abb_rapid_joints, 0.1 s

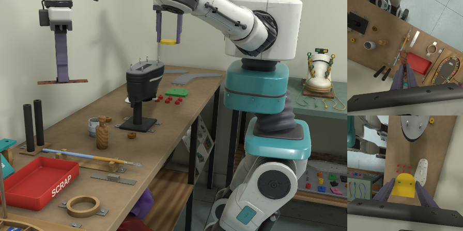R joints 111 55 -89 103 -74 105 -41, 432 -277 263, 0 0 -100, 100 1 0, 72. L joints 131 58 -125 74 110 -97 45, 487 458 258, 0 -1 -100, -57 82 -1, 11. Torso joints 345. Base. Camera -19 1282 485, 24 -91 -32, -96 -27 4
T_ROB_R: MoveAbsJ [111.2,55.3,-89.2,102.6,-73.8,104.8,-40.8], vmax, fine, tool0;
T_ROB_R: g_MoveTo 71.9;
T_ROB_L: MoveAbsJ [130.9,58.2,-125.2,74.1,109.7,-96.6,45.2], vmax, fine, tool0;
T_ROB_L: g_MoveTo 10.9;
Set_torso [344.5];
Set_base [0.0,0.0,0.0];

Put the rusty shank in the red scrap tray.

T_ROB_R: MoveAbsJ [111.1,55.3,-89.2,102.6,-73.8,104.8,-40.9], vmax, fine, tool0;
T_ROB_R: g_MoveTo 65.8;
T_ROB_L: MoveAbsJ [125.3,59.3,-124.4,64.3,106.8,-94.8,57.2], vmax, fine, tool0;
T_ROB_L: g_MoveTo 0.0;
